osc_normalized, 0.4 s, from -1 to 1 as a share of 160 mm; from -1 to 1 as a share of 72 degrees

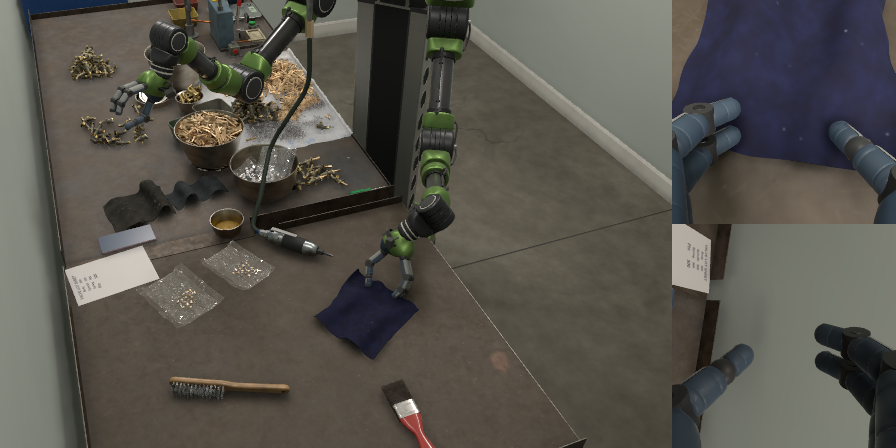R 826 -408 350, 89 -22 -39, 38 -9 92, 45, tips 0 -32 145, 12 31 146, -12 31 146. L 806 319 21, 68 -3 -73, -15 -98 -10, 66, tips 0 43 146, 12 -40 147, -12 -41 147. Camera 2031 684 1286, -71 -29 -64, -40 92 2

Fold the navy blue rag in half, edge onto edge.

[0.000, 0.000, 0.000, 0.000, 0.000, 0.000, 0.28, 0.000, 0.000, 0.000, 0.000, 0.000, 0.000, 0.000, 0.000, 0.000, -0.378, 0.056, 0.014, 0.001, 0.068, 0.050, -0.04, 0.000, 0.000, 0.000, 0.000, 0.000, 0.000, 0.000, 0.000, 0.000]
